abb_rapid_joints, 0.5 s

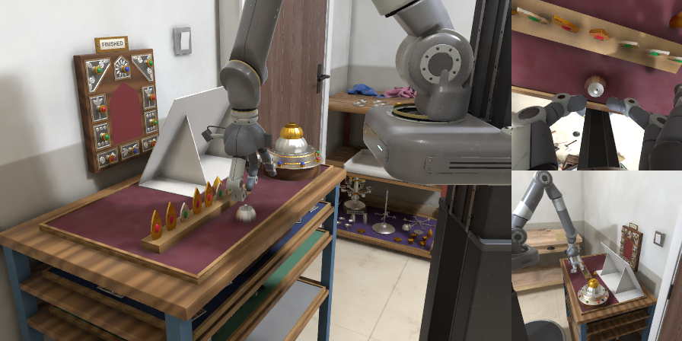R joints 7 29 -10 134 8 21 73, 421 -110 79, -1 -1 -100, -29 -96 2, 31, tips 0 -28 158, 30 124 157, 0 26 160, -30 124 157. Torso joints 862. Base. Camera 380 871 486, 2 -94 -34, -100 -2 0
MoveAbsJ [6.6,29.1,-10.5,133.7,8.1,21.1,73.2], vmax, fine, tool0;
g_MoveTo 30.5;
Set_thumb [0.0,-28.1,157.6];
Set_index [30.3,124.3,156.7];
Set_middle [0.0,25.7,159.8];
Set_ring [-30.3,124.4,157.0];
Set_torso [862.4];
Set_base [0.0,0.0,0.0];

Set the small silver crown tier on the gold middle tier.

MoveAbsJ [7.5,30.3,-9.8,133.5,9.5,19.7,72.5], vmax, fine, tool0;
g_MoveTo 24.2;
Set_thumb [0.0,-24.1,157.6];
Set_index [30.3,124.4,156.6];
Set_middle [0.0,21.7,159.8];
Set_ring [-30.3,123.8,157.7];
